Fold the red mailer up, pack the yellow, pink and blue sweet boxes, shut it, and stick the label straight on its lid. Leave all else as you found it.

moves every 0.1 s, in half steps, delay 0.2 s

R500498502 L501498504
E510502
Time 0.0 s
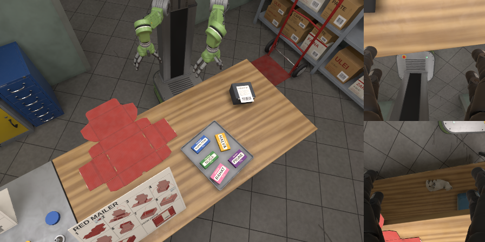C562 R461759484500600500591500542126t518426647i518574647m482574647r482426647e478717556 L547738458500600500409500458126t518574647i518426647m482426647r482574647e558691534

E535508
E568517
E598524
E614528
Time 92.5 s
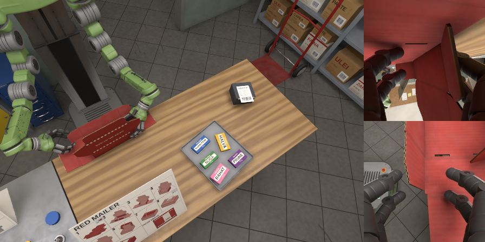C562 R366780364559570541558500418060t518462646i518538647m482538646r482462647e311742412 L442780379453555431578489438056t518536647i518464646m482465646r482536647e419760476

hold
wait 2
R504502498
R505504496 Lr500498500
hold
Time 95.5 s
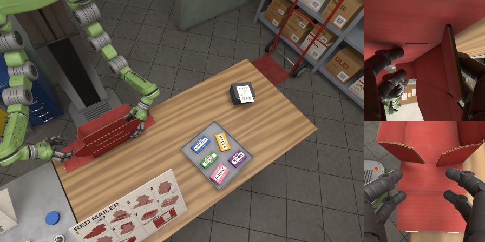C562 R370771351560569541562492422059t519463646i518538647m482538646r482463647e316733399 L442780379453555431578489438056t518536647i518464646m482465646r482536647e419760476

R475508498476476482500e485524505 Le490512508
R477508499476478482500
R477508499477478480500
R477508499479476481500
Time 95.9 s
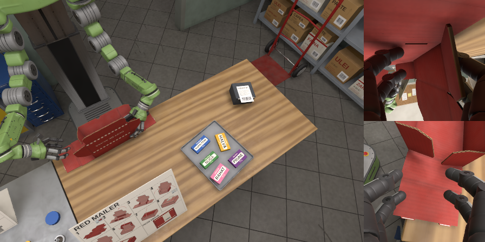C562 R364772351563568538571470437058t519463646i518537647m482538646r482463647e312737401 L442780379453555431578489438056t518536647i518464646m482465646r482536647e419760476

R477510499478476483500e485504505
R475508498476478482500e484496506 Le489518510
R476508501476478482500e484496506
R476508501476478482500e485500505
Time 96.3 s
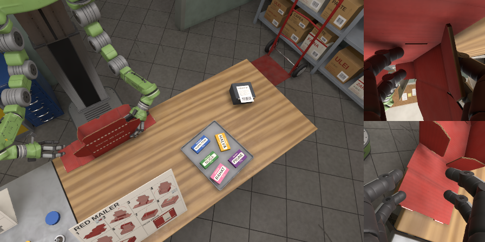C562 R359773350566565538575449457058t519463646i518537647m482538646r482463647e308740402 L442780379453555431578489438056t518536647i518464646m482465646r482536647e419759476

R477506499476478482500e486498503 Li500501503
R477508499477478480500e486492500 Le490520508
R475508498477478480500
R477508499476476482500
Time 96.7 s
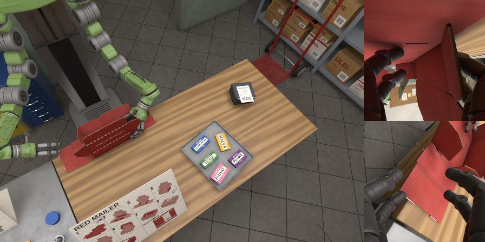C562 R353774351569562537571433480058t519463646i518537647m482538646r482463647e305740404 L442780379453555431578489438056t518536647i518464647m482465646r482536647e419759476

R478508497476476482500
R478508497476478482500e488498497 Li500501502r500498499
R475508498476478482500e486496496
R473512497478480483500e486500493
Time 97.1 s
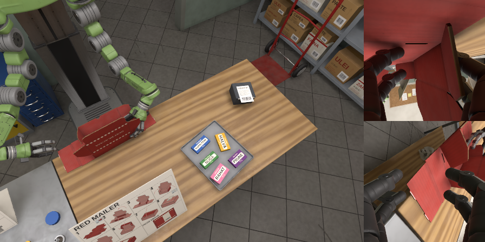C562 R347775351571559538562421505058t519463646i518537647m482538646r482463647e302740403 L442780380453555431578489438056t518536647i518464647m482465646r482536647e419760476

R464528489485486483500
R460540481493494486500
R474530485495498492500 Li500500501
R492512495498500499500 Lr500497500
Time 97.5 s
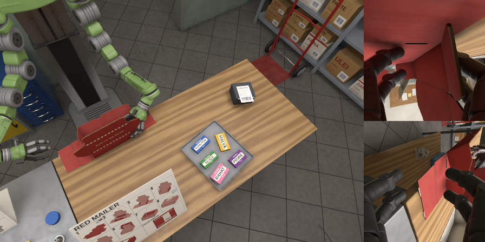C562 R340779349574554539549416523058t519463646i518537647m482538646r482463647e298740402 L442780380453555431578489438056t518536647i518464647m482465646r482536646e419760476

hold
hold
hold
hold
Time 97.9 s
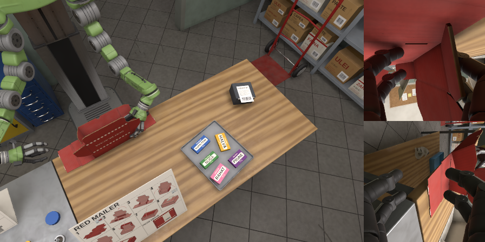C562 R337782348575553539547415525058t519463646i518537647m482538646r482463647e296742400 L442780379453555431578489438056t518536647i518464646m482465646r482536646e419760476

R507538497501500498500e499516494 Le490512508
R509574497503500495500 Lr500498500
R514586497503500495500
R517576499503500495500
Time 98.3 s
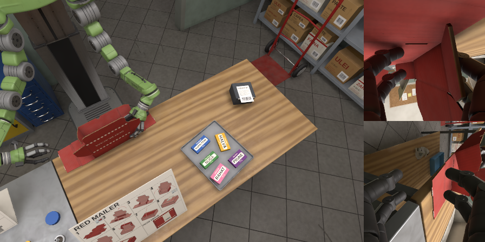C562 R338787348576552540546414524058t519463646i518537647m482537646r482463647e296743399 L442780379453555431578489438056t518536647i518464646m482465646r482536646e419760476

R528550509502498497500
R535518516501494498500
R532482516501494498500 Li500501503
R526454512501496498500
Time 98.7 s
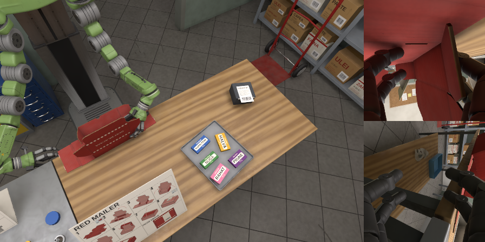C562 R343800350577547543542412523058t519463646i518537647m482537646r482463647e298750397 L442780379453555431578489438056t518536647i518464646m482465646r482536646e419760476

R522438510500494500500
R526432512498494503500m500502501
R532430514496492507500 Lr500497500
R539430513496490509500m500502501
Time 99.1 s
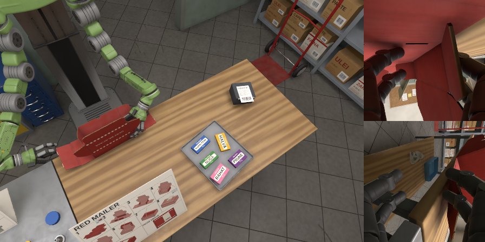C562 R347790352576547545540412524058t519463646i518537647m482535646r482463647e300747399 L442780379453555431578489438055t518536647i518464646m482465646r482536647e419760476

R549432513493490514500 Li500500502
R554438512490492520500
R562446512487494520500 Li500500502
R565454514488498518500t500497501i500503500m500505500r500497500
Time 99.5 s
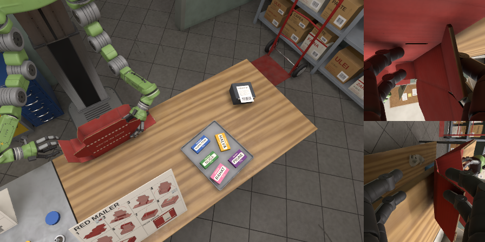C562 R355775355569555547546417531058t519463646i518537647m482537647r482463647e304738402 L442780379453555431578489438056t518536647i518464647m482465646r482537647e419760476

R561464516494502517500t500496501i500504500m500507500r500496500 Lr500496500
R553476518499508516500t500497500
R537490520509518515500m500506500 Lr500495499
R525502521516524515500
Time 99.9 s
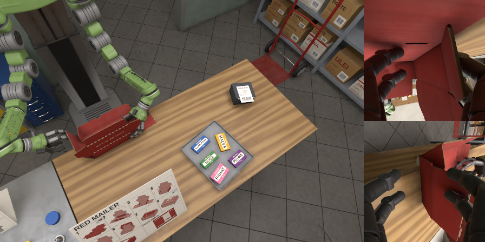C562 R367766358560568542557426537064t519460647i518540647m482540647r482460647e312734405 L442780379453555431578489438056t518536647i518464647m482465646r482537647e419760476

R517508521520528513500m500501500
R516508523520528513500i500502500m500498500
R518506524520528513500m500497500
R520504525520530513500
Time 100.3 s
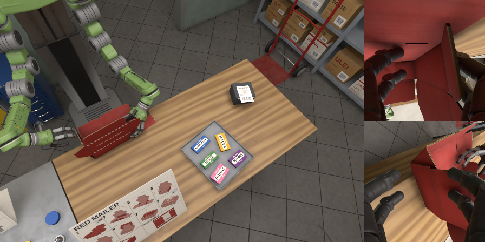C562 R372766363560569539569430517065t519459647i518540647m482544647r482459647e314734411 L442780379453555431578489438056t518536647i518464647m482465646r482536647e419760476

R524496530520530510500i500502500
R526490534518530509500i500503500
R530496534513532509500
R535508530509532508500i500505501
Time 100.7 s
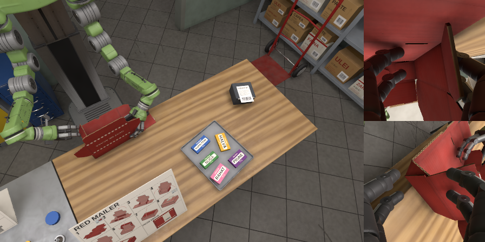C562 R376765369563569535576436491063t519459647i518538646m482541647r482459647e314736417 L442780379453555431578489438056t518536647i518464647m482465646r482536646e419760476

R536514514505524508500i500506501 Li500499502r500497500
R536512492501514506500
R536510478499508504500i500504500
R535506472497504505500
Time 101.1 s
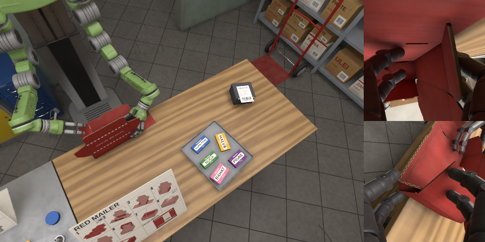C562 R382766374565571526576441472066t519459647i518542647m482541647r482459647e313739426 L442780379453555431578489438055t518536647i518465647m482465646r482536647e419760476

R525510480i500501500
R514512493498500503500t499498501
R512514500494500513500i500498500 Li500498501
R514516504492498523500t499501500m500498500
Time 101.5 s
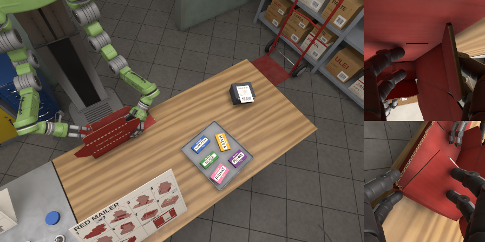C562 R387766370564573524577443470069t519459646i518544647m482541647r482457647e317738422 L442780379453555431578489438055t518536647i518465647m482465646r482536647e419760476

R512516503491490521500t500507499i500491499m500490499r500509499
R508514503491480513500t500512498i500484498m500483497r500517498 Li500497502
R502510504493472503500m500484498 Lr500496499
R499508504495466497500t500505500i500496500m500492499r500509499
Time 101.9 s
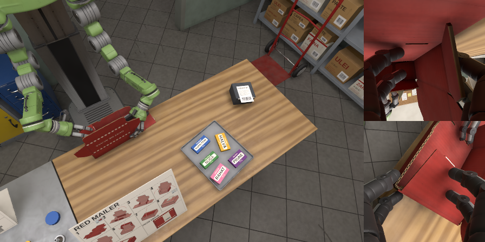C562 R388768370553582521585452477062t518461646i518539646m482539646r482459646e320737422 L442780379453555431578489438056t518536647i518464646m482465646r482536647e419760476

R499508504496464495500t500499501i500504501m500500501r500504500
R501506506496464495500t500497501i500507501m500503501r500502500
R498508506496464495500t500504500i500499500m500497501r500508500
R498508506498466496500t500497500i500503501m500505501r500500501 Lr500497500
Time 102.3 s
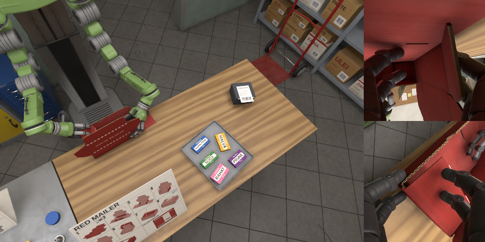C562 R387769372548583530587450500050t518467646i518532646m482531645r482464646e322735419 L442780379453555431578489438056t518536647i518464646m482465646r482536646e419760476

R501506503499478497500t500493501i500507501m500510501r500495501 Li500498503
Rt500491500m500512500r500493500
Rt500495500i500505500m500510500r500494500
Rr500497500
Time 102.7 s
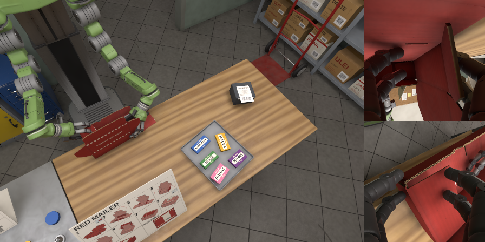C562 R387769373544582537583448517059t518462647i518538647m482538647r482461647e324733416 L442780379453555431578489438056t518536647i518464646m482465646r482535647e419760476

Rr500501500 Lr500498500
hold
R501504498m500499500
Rm500498500
Rm500497500
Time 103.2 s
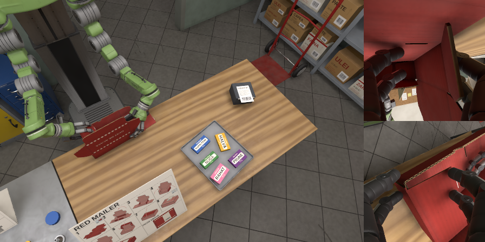C562 R387770373544582537583447518065t518459647i518541647m482546646r482459647e324733416 L442780379453555431578489438056t518536647i518464646m482465646r482536647e419760476

Rm500496500
Rm500495500
Rm500494500
R500504500499492502500m500493501 Li500497502
R499504502497478498500
R498504503496468495500m500494500 Lr500498499
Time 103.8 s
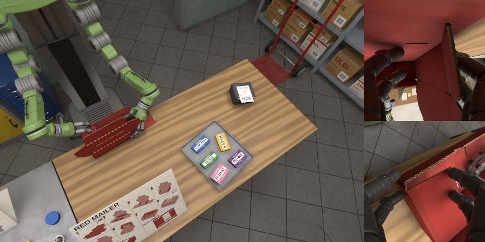C562 R387770373544582537583447518065t518459647i518541647m482544646r482459647e323733416 L442780379453555431578489438056t518536647i518464646m482465646r482536647e419760476

R497504505496466495500m500495500
R497504505495466497500
R497504505495464497500m500497500 Li500497503
R505504496497474498500
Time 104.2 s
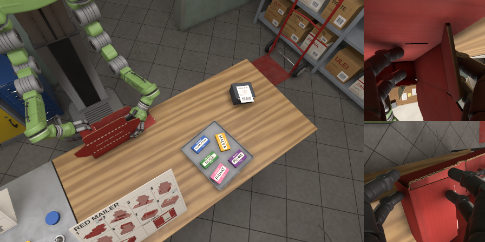C562 R385770374537582544575446538065t518459647i518541647m482540647r482459647e325731413 L442780379453555431578489438056t518536647i518464646m482465646r482536646e419760476

R518504480497490501500m500499500
R526502471496502502500
R528502468496506502500 Lr500498500
R522504474493510500500m500500499
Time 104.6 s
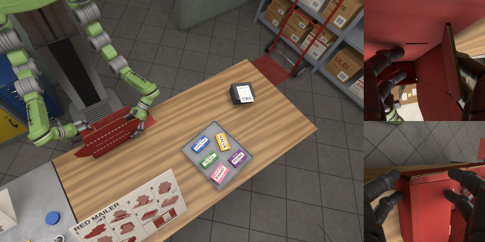C562 R387771372531583547568446550065t518459647i518541647m482539647r482458647e329728410 L442780379453555431578489438055t518536647i518464647m482465646r482536646e419760476

R511506490488514497500r500502500
R503510502482514495500t500505500i500495500m500495500r500501500 Li500497502
R501514506475510498500r500499500
R501518506476506504500t500499500i500495500r500499500 Lr500499500
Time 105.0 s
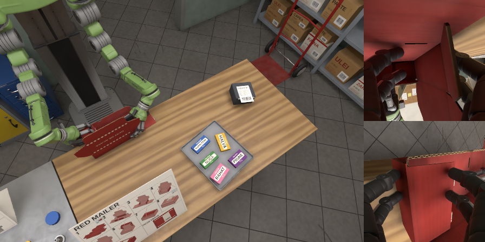C562 R390771368536585538571449548065t518459647i518541647m482540646r482458647e330731408 L442780379453555431578489438056t518536647i518464647m482465646r482536646e419760476

R502518504483502511500t500498500i500495500m500501500
R503516499488500514500t500507499i500491499m500493499r500510499e511514509 Le490512508
R501516498490500515500m500492498
R499514497490500515500t500508499i500492498r500509499
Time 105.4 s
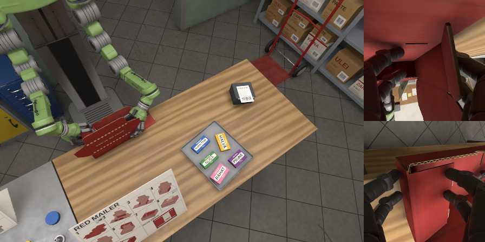C562 R390774369533591523575459553060t518460647i518536647m482537647r482458647e328738415 L442780379453555431578489438056t518536647i518464647m482465646r482536647e419760476

R499512497491500513500t500507499i500490498m500493499r500507499 Li500496501
R499514497491500513500t500505500m500494500r500505500
R499514497491500513500
R499512497491500513500
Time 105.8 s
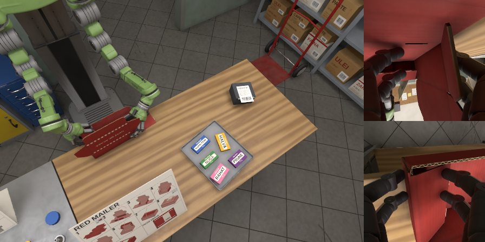C562 R389776368524596517578471555046t518468645i518530646m482531645r482468645e331739417 L442780379453555431578489438056t518536647i518464646m482465646r482536647e419760476

R499512497491500513500t500506499i500492499m500493499r500505499
R498510496491500513500r500506499
R498510496492500512500t500505500i500493500m500494500
R498510496492500512500t500504500i500494500m500495500r500504500e507498507 Li500497503
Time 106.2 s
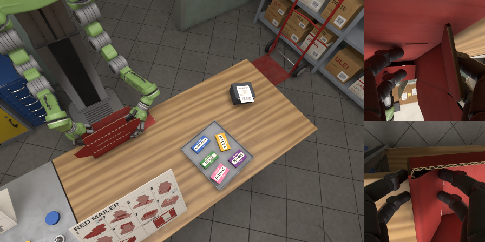C562 R389778368514598510580483557037t518472645i518525645m482526645r482472645e333740418 L442780379453555431578489438056t518536647i518464646m482465646r482536647e419760476

R498510496493500510500t500504500i500494499m500494499r500504500e506496509 Le490516508
R498510496493500510500t500505500i500492499m500493499r500506500
R498510496493500510500t500506499i500491498m500492498r500507499 Lr500498500
R498508496495500508500t500507499i500491498m500491498r500508498
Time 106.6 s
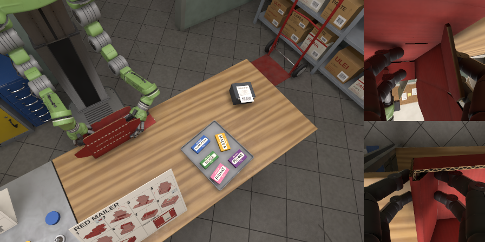C562 R388780367506600505581492558027t518477645i518520645m482521645r482477645e335739419 L442780379453555431578489438056t518536647i518464646m482465646r482536647e419760476

R496508495496500507500t500508498i500490497m500491498r500509498
R496508495497500505500t500508498i500490497m500490498r500509498
R494508494t500508498i500488497m500489497r500510498
R494508494t500508498i500486496m500487496r500510497
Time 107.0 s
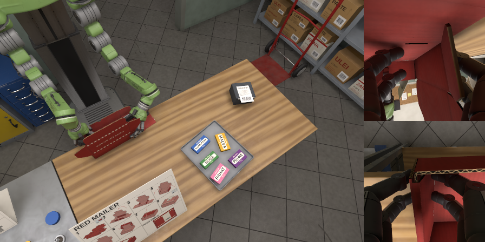C562 R387781367501600501582499558018t518482645i518516644m482517644r482482644e336740420 L442780379453555431578489438056t518536647i518464647m482465646r482536647e419760476

Rt500509497i500484495m500485495r500511496
R494510494t500509496i500483493m500484494r500512495
R496514495t500510496i500482493m500483494r500513495
R496518495t500511496i500481492m500482493r500514494 Lr500497500
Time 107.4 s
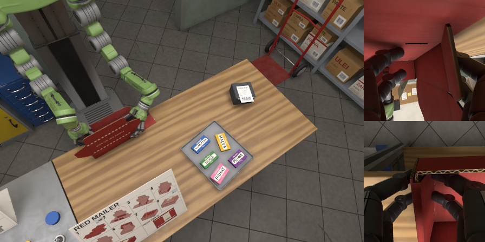C562 R387781367501600500582499558017t518483645i518516645m482516645r482483645e336740420 L442780379453555431578489438056t518536647i518464647m482465646r482536647e419760476

R496520495t500511495i500480492m500481492r500515494
R496522495t500512495i500480492m500481492r500516493
R496526495t500513495i500480492m500481492r500517493
hold
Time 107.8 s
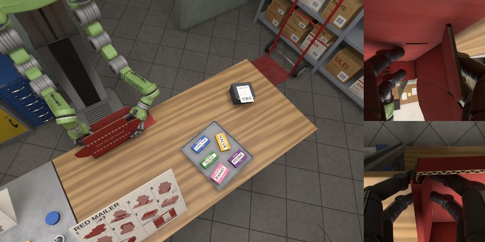C562 R387781367501600500582500558013t519484644i518513643m482514643r482485644e336740420 L442780379453555431578489438055t518536647i518465647m482465646r482537647e419760476

Rt500512495i500483492m500484493r500517493
R501520498t500514494i500481491m500482492r500519492 Lr500496499
Rt500515494i500480491m500481492r500520492 Li500495501
Ri500479490m500480491r500521491
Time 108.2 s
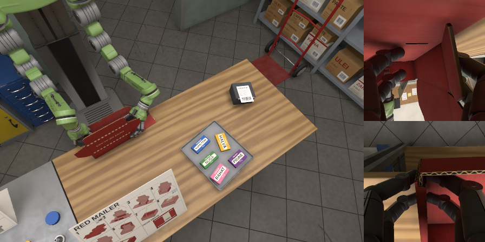C562 R386782366500600499582500558004t519488643i518508642m482508641r482488642e336741420 L442780379453555431578488438055t518536647i518465647m482465646r482537647e419760476

Rt500516493i500478489m500479489r500522490
Rt500517492i500477488m500478488r500523489
Rt500509496i500488495m500488495r500512495 Li500495502
Rt500499500i500499500m500499500r500501500
Ri500501500m500501500r500499500 Li500494502
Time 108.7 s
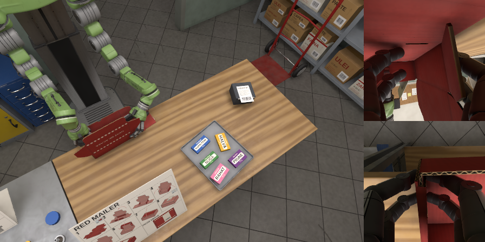C562 R386782366500600499582500558003t519488643i518508642m482508642r482489642e336741420 L442780379453555431578488438055t518536647i518464646m482465646r482536646e419760476

Rt500499500i500501500m500501500r500499500 Lr500496499
Rt500499500i500502500m500502500r500499500 Lr500496500
Rt500498500i500502500m500502500r500498500 Li500495503
Rt500491501i500512502m500511502r500490502
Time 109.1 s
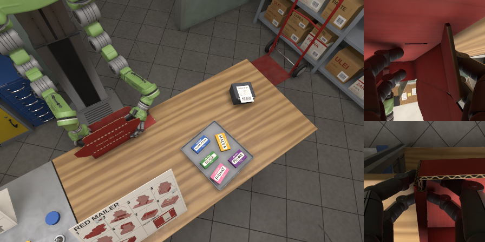C562 R386784366500600500582500558007t519486644i518510643m482510642r482487643e336742420 L442780379453555431578489438057t518536647i518463646m482465646r482535646e419760476

Rt500489502i500515503m500514503r500488503 Li500496503
Rt500492502i500512503m500512503r500491503 Lr500498500
hold
R499488494502500497500t500499501m500503501
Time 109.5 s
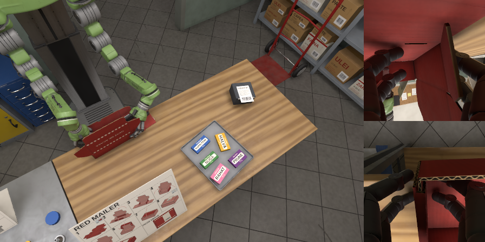C562 R386784366500600500582500558029t519477645i518521645m482521645r482477645e336742420 L442780379453555431578489438056t518536647i518463646m482465646r482535647e419760476

R498464489508498488500t500499501i500501501
R495448482511498483500i500501501m500501501
R495444482514498483500r500499500
R492444483516498479500 Lr500499499
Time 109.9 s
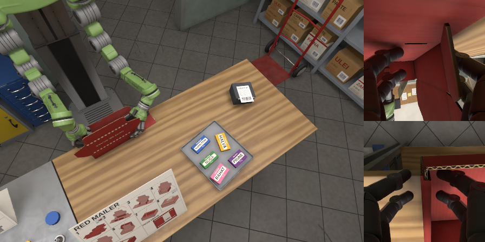C562 R386779365506600504581493558035t519474647i518525646m482525646r482475646e335740419 L442780379453555431578489438056t518536647i518463647m482465646r482535647e419760476

R489442483518500476500 Li500496502
R485460486516500479500
R486488488510500488500
R489510491
